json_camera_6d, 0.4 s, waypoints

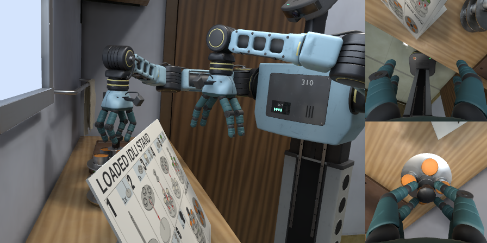R -187 44 861, -7 98 17, -56 10 -82, 29, tips 19 -23 131, 19 23 131, -19 23 131, -19 -22 131. L 88 13 793, -6 98 17, -67 -17 72, 112, tips 19 66 131, 19 -66 131, -19 -66 131, -19 66 131. Base. Camera 386, 7 -98 -17
{"right": {"position": [-0.187, 0.044, 0.861], "rotation": [0.828, 0.150, -0.540, -0.556, 0.104, -0.824], "gripper": 0.029, "thumb": [0.019, -0.023, 0.131], "index": [0.019, 0.023, 0.131], "middle": [-0.019, 0.023, 0.131], "ring": [-0.019, -0.022, 0.131]}, "left": {"position": [0.088, 0.013, 0.793], "rotation": [-0.741, 0.066, -0.668, -0.668, -0.168, 0.725], "gripper": 0.112, "thumb": [0.019, 0.066, 0.131], "index": [0.019, -0.066, 0.131], "middle": [-0.019, -0.066, 0.131], "ring": [-0.019, 0.066, 0.131]}, "base": [0.000, 0.000, 0.000]}

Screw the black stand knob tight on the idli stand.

{"right": {"position": [-0.188, 0.044, 0.861], "rotation": [0.829, 0.148, -0.540, -0.556, 0.105, -0.825], "gripper": 0.018, "thumb": [0.019, -0.015, 0.131], "index": [0.019, 0.018, 0.131], "middle": [-0.019, 0.015, 0.131], "ring": [-0.019, -0.015, 0.131]}, "left": {"position": [0.088, 0.013, 0.792], "rotation": [-0.741, 0.065, -0.668, -0.668, -0.169, 0.725], "gripper": 0.112, "thumb": [0.019, 0.066, 0.131], "index": [0.019, -0.066, 0.131], "middle": [-0.019, -0.066, 0.131], "ring": [-0.019, 0.066, 0.131]}, "base": [0.000, 0.000, 0.000]}
